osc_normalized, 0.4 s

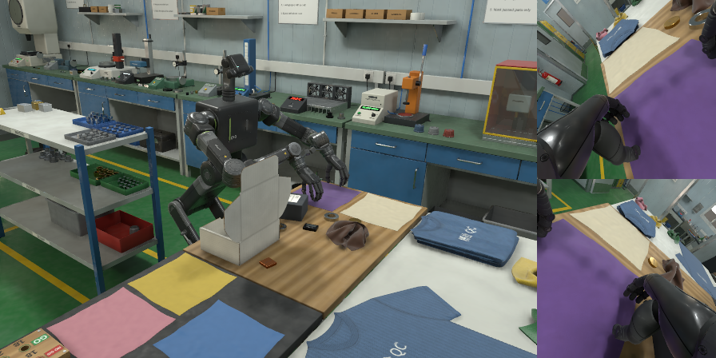R 502 37 850, 0 0 -100, 100 6 0, 56, tips 15 12 124, 21 82 125, 4 83 125, -12 83 122, -27 81 111. L 490 250 849, 0 0 -100, -100 -6 0, 56, tips 15 -12 124, 21 -82 125, 4 -83 125, -12 -83 122, -27 -85 109. Base. Camera 1576 -1503 1659, -61 70 -36, 75 66 1

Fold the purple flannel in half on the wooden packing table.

[-0.002, 0.000, -0.018, 0.000, 0.000, 0.000, -0.15, 0.000, 0.000, 0.000, 0.000, 0.000, 0.000, 0.000, 0.000, 0.000, 0.000, 0.000, 0.000, 0.000, 0.000, 0.000, -0.002, -0.001, -0.018, 0.000, 0.000, 0.000, -0.16, 0.000, 0.000, 0.000, 0.000, 0.000, 0.000, 0.000, 0.000, 0.000, 0.000, 0.000, 0.000, 0.000, 0.000, 0.000, 0.000, 0.000, 0.000]
